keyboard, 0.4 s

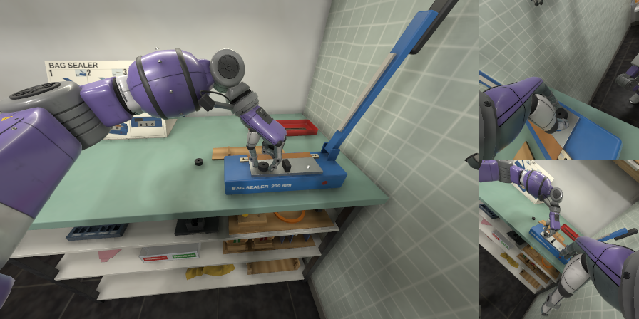R 217 74 46, 0 100 0, -26 1 97, 96, tips 15 -12 123, 21 106 124, 4 106 125, -13 107 122. L 60 252 310, 0 100 0, -90 0 43, 12, tips 17 -28 125, 15 -66 126, 7 -44 64, -10 -41 57. Base. Head 22 37. Camera 335, 0 61 80, 100 0 0

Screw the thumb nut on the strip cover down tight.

L> z7 thumb 0 5 -1 index 0 -4 0
